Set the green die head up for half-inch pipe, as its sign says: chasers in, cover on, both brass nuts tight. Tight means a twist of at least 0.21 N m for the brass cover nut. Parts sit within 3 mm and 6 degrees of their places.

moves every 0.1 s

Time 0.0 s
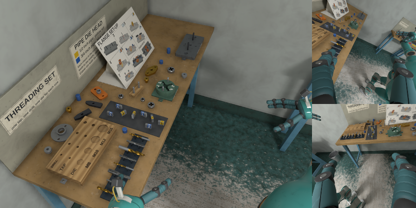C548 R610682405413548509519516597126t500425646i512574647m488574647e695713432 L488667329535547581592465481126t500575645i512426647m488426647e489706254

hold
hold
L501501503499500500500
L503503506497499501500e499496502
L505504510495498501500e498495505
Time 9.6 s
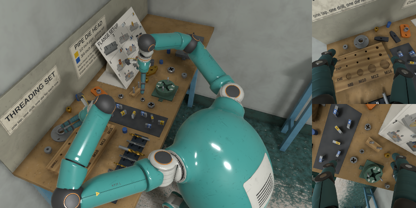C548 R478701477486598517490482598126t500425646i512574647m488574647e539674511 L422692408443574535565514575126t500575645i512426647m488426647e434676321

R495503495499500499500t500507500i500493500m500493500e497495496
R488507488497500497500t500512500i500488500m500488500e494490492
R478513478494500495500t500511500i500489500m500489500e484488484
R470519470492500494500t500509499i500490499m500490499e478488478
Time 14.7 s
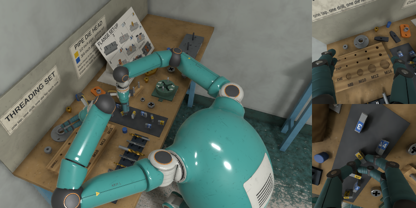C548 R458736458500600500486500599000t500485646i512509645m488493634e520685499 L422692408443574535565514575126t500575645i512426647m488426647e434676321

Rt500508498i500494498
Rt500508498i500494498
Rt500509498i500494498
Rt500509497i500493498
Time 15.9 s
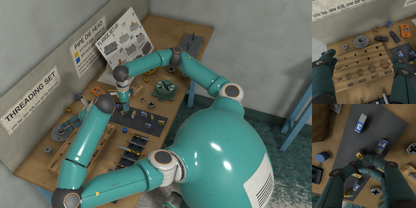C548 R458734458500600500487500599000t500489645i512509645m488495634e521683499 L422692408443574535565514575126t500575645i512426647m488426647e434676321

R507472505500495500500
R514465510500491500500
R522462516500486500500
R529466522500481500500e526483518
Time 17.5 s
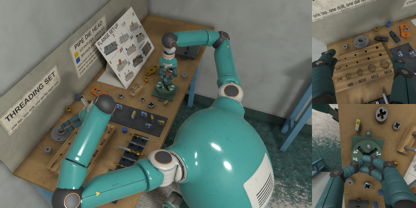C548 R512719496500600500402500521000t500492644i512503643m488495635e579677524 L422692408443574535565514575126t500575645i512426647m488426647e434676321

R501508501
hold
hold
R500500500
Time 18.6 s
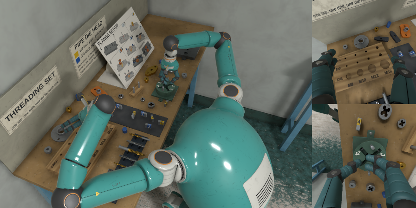C548 R514721495500600500404500528013t500484646i512515646m488513645e581678524 L422692408443574535565514575126t500575645i512426647m488426647e434676321

R514506487500517500500
R510507483500523500500i500502500
R504508479500527500500
R497509476500530500500
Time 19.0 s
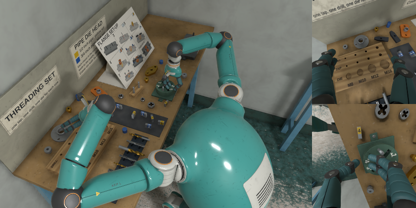C548 R517725486500600500420500560019t500481645i512518647m488518646e582678524 L422692408443574535565514575126t500575645i512426647m488426647e434676321

R491510475500531500500e480495499
R490509477499530500500
R491508480499527500500
R494506485500519500500
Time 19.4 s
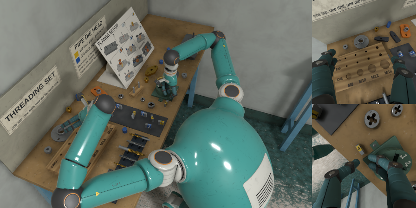C548 R513729477500600500451500587019t500481645i512518647m488518646e573676523 L422692408443574535565514575126t500575645i512426647m488426647e434676321

R496503491500511500500
hold
hold
R500500500500501500500
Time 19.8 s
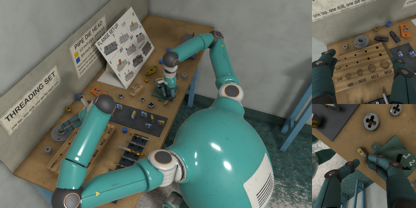C548 R513729476500600500457500590019t500481645i512518647m488518646e570676523 L422692408443574535565514575126t500575645i512426647m488426647e434676321

hold
hold
Rt500501500i500497500m500496501
Rm500492497
Rm500492497
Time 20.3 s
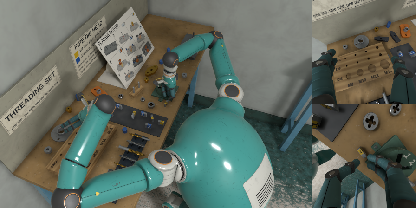C548 R513729475500600500457500591015t500482645i512515647m488513646e570676523 L422692408443574535565514575126t500575645i512426647m488426647e434676321

Rt500501500m500492497
Rm500492497
Rm500492496
Rm500493496
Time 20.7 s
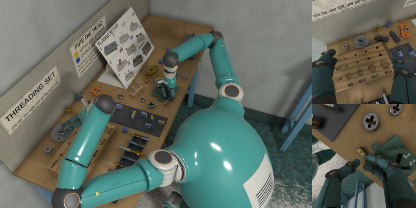C548 R513729475500600500457500590010t500483645i512515647m488504641e570676523 L422692408443574535565514575126t500575645i512426647m488426647e434676321

Rm500493496
Rm500493496
Rm500493496
Rm500494496
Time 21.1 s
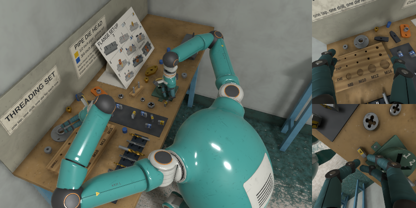C548 R513729475500600500457500590006t500483645i512515647m488496637e570676523 L422692408443574535565514575126t500575645i512426647m488426647e434676321

Rm500495496
R500501500
R500503500500499500500m500498498
R500506500
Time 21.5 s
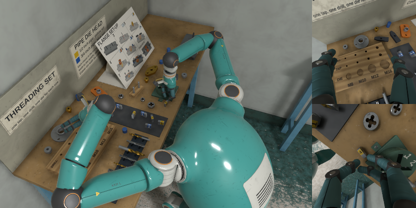C548 R513730475500600500457500590004t500483645i512515647m488492634e570676523 L422692408443574535565514575126t500575645i512426647m488426647e434676321

R499509500500499500500
R499512499500499500500
R499513499500499500500
R500512500
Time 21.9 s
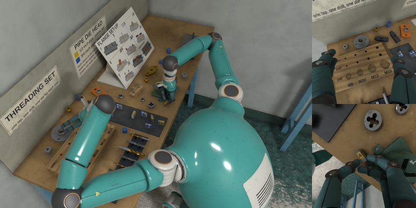C548 R512735475500600500455500590004t500483645i512515647m488492633e569678523 L422692408443574535565514575126t500575645i512426647m488426647e434676321

R500508500
R500505500
hold
R500501500
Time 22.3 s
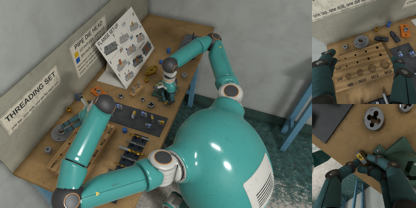C548 R512737475500600500455500590004t500483645i512515647m488492633e569680524 L422692408443574535565514575126t500575645i512426647m488426647e434676321

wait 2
Rt500505501i500496500
Rt500506500i500493498
Rt500507500i500493498
Rt500508498i500493497
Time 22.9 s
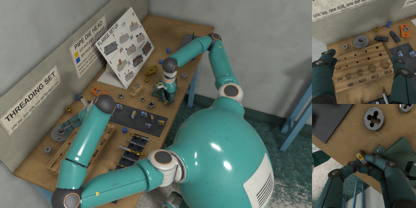C548 R512737475500600500455500590000t500486646i512509645m488493634e569680524 L422692408443574535565514575126t500575645i512426647m488426647e434676321

Rt500508498i500493498
Rt500510497i500493497
Rt500511495i500492497
Rt500512495
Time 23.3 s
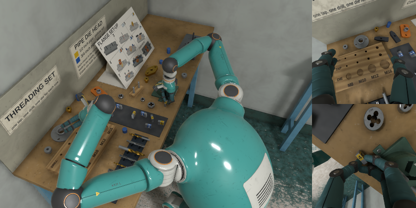C548 R512737475500600500455500590000t500489646i512508645m488494634e569680524 L422692408443574535565514575126t500575645i512426647m488426647e434676321

Rt500512494
Rt500512494
hold
Rt500512494
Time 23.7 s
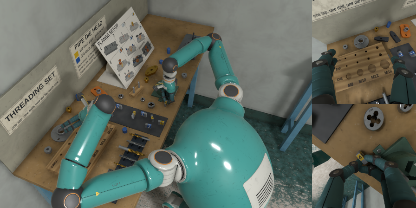C548 R512737475500600500455500590000t500489646i512509645m488494634e569680524 L422692408443574535565514575126t500575645i512426647m488426647e434676321

R500499500
R500495500
R500489501500499500500
R500479503500497500500
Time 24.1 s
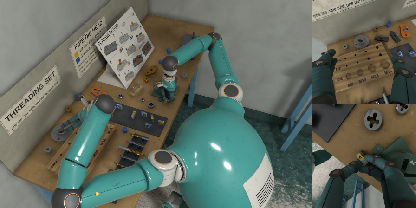C548 R512734476500600500454500589000t500489645i512509645m488494634e569679523 L422692408443574535565514575126t500575645i512426647m488426647e434676321

R500468505500493500500
R500459511500485500500
R500457517500478500500e511486497
R500465523500471500500
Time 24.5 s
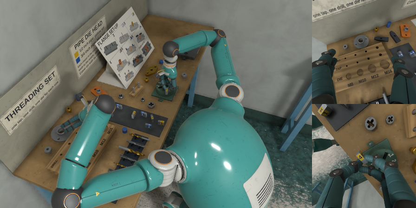C548 R512716481500600500433500575000t500489645i512509645m488494635e573673522 L422692408443574535565514575126t500575645i512426647m488426647e434676321

R499477527500465500500
R499495530500462500500
R499509529501464500500
R499516520501473500500
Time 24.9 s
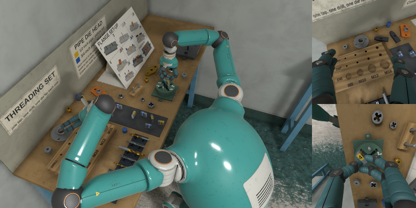C548 R512716494500600500405500531000t500489645i512509645m488494635e577676523 L422692408443574535565514575126t500575645i512426647m488426647e434676321

R500518512500484500500
R500514505500492500500
R500508501
R499504500
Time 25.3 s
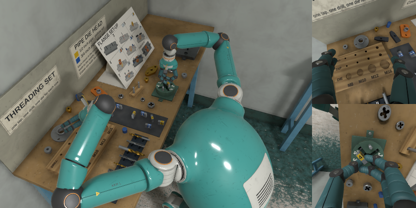C548 R512721496500600500402500521000t500489645i512509645m488494635e579680524 L422692408443574535565514575126t500575645i512426647m488426647e434676321

hold
hold
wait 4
R500501499
R500502499499501501500
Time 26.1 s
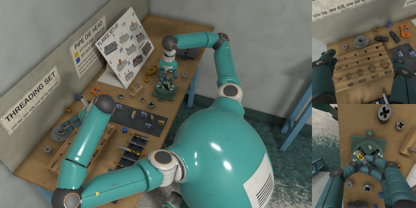C548 R512721495500600500402500521000t500489645i512509645m488494635e579680524 L422692408443574535565514575126t500575645i512426647m488426647e434676321

R500505499e506498500
R500508499499501501500e505499500
R500508499499500501500
R500508500
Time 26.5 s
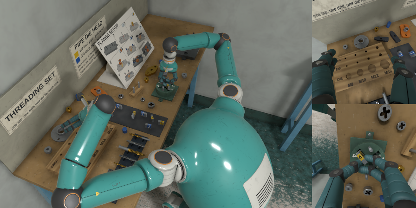C548 R512724495498600498402499522000t500489645i512509645m488494635e580680524 L422692408443574535565514575126t500575645i512426647m488426647e434676321

R500507501
R500507500
R500506499
R500505499
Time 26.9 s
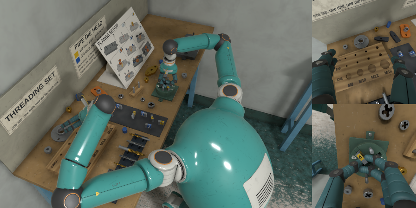C548 R512727495498600498402499522000t500489645i512509645m488494635e581681525 L422692408443574535565514575126t500575645i512426647m488426647e434676321

R501504500
R501503500
hold
hold
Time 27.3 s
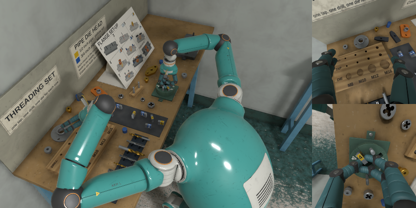C548 R512728495498600498402499522000t500490645i512509645m488495635e581682525 L422692408443574535565514575126t500575645i512426647m488426647e434676321

Rt500495499i500503499
Rt500496499
Rt500496499i500503500
Rt500496500i500504500
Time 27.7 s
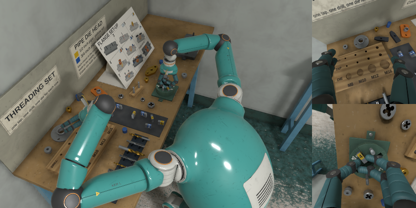C548 R512728495498600498402499522001t500484645i512512645m488492633e581682525 L422692408443574535565514575126t500575645i512426647m488426647e434676321

Rt500498501i500505501
Ri500503501
hold
Ri500500501
hold
Rt500500499
Rt500501499
hold
Rt500499500
R500496500
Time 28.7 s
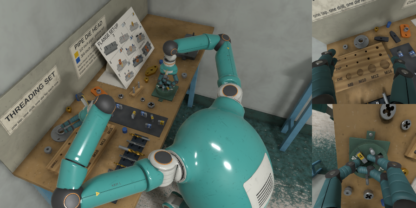C548 R512728495498600498402499522003t500483645i512515646m488492633e581682525 L422692408443574535565514575126t500575645i512426647m488426647e434676321

R500490499t500500501
R500483497500495500500
R499477494500488500500
R499474489501477500500
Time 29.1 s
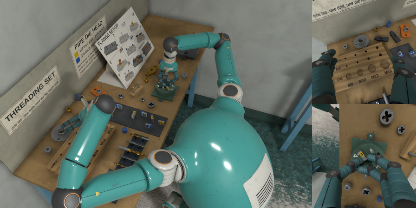C548 R512721494498600498401499513004t500483646i512515646m488492633e580679524 L422692408443574535565514575126t500575645i512426647m488426647e434676321

R499475485501467500500
R498479481501460501500
R498485480501457501500e485494497
R499493479501456500500
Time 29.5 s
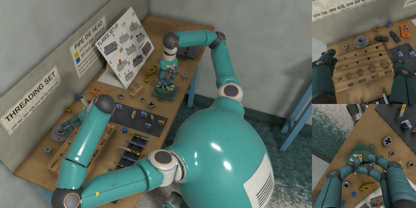C548 R511712486498600499409498458004t500483646i512515646m488492633e573677523 L422692408443574535565514575126t500575645i512426647m488426647e434676321

R498498479501456500500e486495497
R498500480501456500500e487495497
R498500480501456501500e485499497
R498500479500456501500e486496496
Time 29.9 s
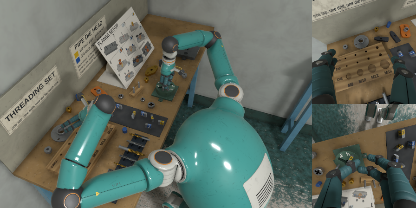C548 R510712477499600499455499411004t500483646i512515646m488492633e567676522 L422692408443574535565514575126t500575645i512426647m488426647e434676321

R498500479500456500500e486494495
R499500479501456500500e482498495
R499500480501456500500e483498495
R498500480500456500500e485495494
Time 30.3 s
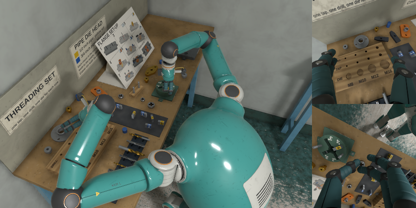C548 R509711468499600499520500402004t500483646i512515646m488492633e560674520 L422692408443574535565514575126t500575645i512426647m488426647e434676321

R498500479500456500500e483499495
R498500479500456501500e481500493
R498500480501456501500e483496492
R498500480501456500500e480498491
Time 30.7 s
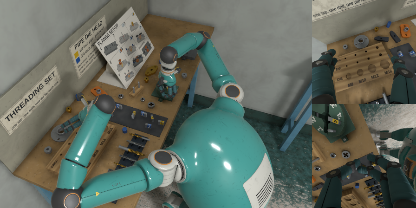C548 R508712459499600499576500435004t500483646i512515646m488492633e552673517 L422692408443574535565514575126t500575645i512426647m488426647e434676321

R498500479500456500500e482497491
R498502479500456500500e484496491
R499504480501456500500e480501490
R498509480500456500500e476510490
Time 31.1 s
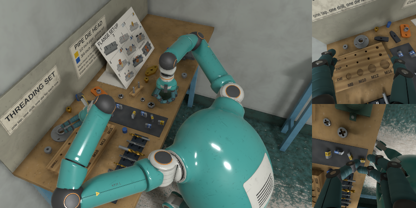C548 R508712449500600500600500496004t500483646i512515646m488492633e543672513 L422692408443574535565514575126t500575645i512426647m488426647e434676321

R498515479500456500500e479509491
R498521480500458500500e482507491
R498524482500462500500e482512492
R498523487500471500500
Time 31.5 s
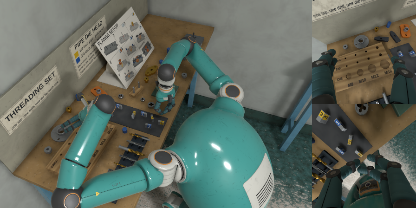C548 R507721441500600500583500555004t500483646i512515646m488492633e534676509 L422692408443574535565514575126t500575645i512426647m488426647e434676321

R499521492500481501500
R500516496500491501500
R500510499
hold
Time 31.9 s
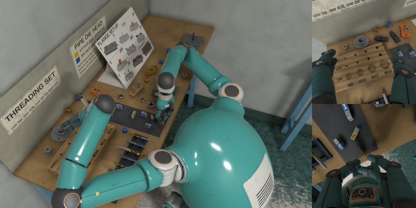C548 R506728438500600500572500569004t500483646i512515646m488492633e531682508 L422692408443574535565514575126t500575645i512426647m488426647e434676321

R500501500
hold
hold
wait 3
R499500500500507500500
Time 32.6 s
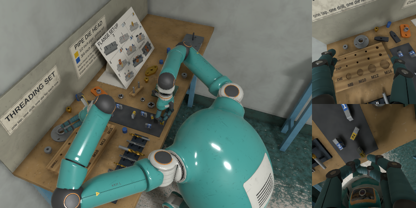C548 R506728438500600500573500568004t500483646i512515646m488492633e531682508 L422692408443574535565514575126t500575645i512426647m488426647e434676321

R498500499500515499500
R497500499499526499500
R497499498499536500500e503488498
R496499498500542500500
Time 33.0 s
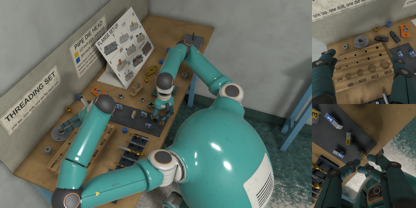C548 R505728438500600500595500530004t500483646i512515646m488492633e532679508 L422692408443574535565514575126t500575645i512426647m488426647e434676321

R496500498500545500500
R496500498500546500500e503486497
R496499498500546500500e502485495
R496499498500545500500e503486497
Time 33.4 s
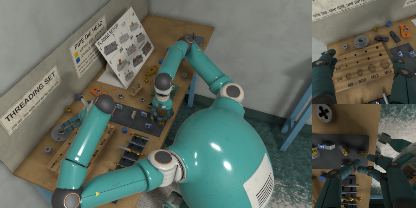C548 R503728437500600500593500463004t500483646i512515646m488492633e532673506 L422692408443574535565514575126t500575645i512426647m488426647e434676321

R496500498500545500500e502487496
R495500498499546500500e502488495
R495500498499546499500e502489496
R496500498500545499500e502488496
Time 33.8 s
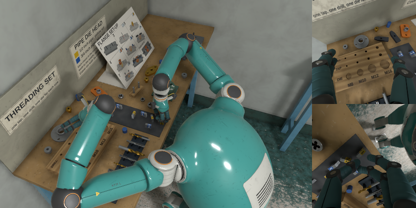C548 R501728436500600500548500412004t500483646i512515646m488492633e533668504 L422692408443574535565514575126t500575645i512426647m488426647e434676321

R496500498500545500500e502487494
R496500498500543500500e503487495
R497500498500539500500
R498499499500529500500
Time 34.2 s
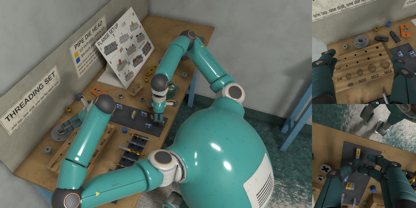C548 R500728436500600500490500401004t500483646i512515646m488492633e534662502 L422692408443574535565514575126t500575645i512426647m488426647e434676321

R498500499500518500500
R499500500500508500500
R500500500500502500500
hold
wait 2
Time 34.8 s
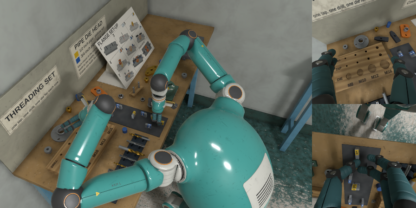C548 R499728436500600500479500402004t500483646i512515646m488492633e534661501 L422692408443574535565514575126t500575645i512426647m488426647e434676321

hold
hold
R501500501500494500500
R501500501500485500500
R502500501500474500500e499506503
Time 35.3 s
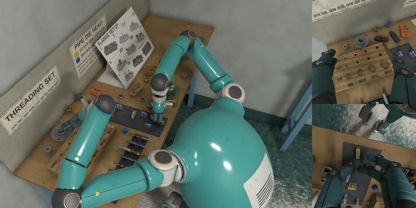C548 R500728436500600500494500400004t500483646i512515646m488492633e534663502 L422692408443574535565514575126t500575645i512426647m488426647e434676321

R503500501500464500500
R504500502500458500500
R504500502500455500500e498512505
R504500502500455500500e499510505
